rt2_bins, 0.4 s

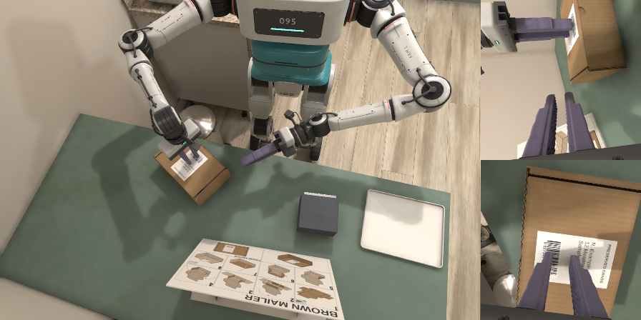R 517 -270 95, 0 0 -100, 83 -55 0, 25. L 521 -69 144, 55 -81 -19, -18 11 -98, 13. Base. Camera 863 88 1023, -36 -18 -91, -21 97 -11

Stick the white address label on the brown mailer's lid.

0 128 128 145 128 128 128 206 128 128 128 128 128 128 229 128 128 128
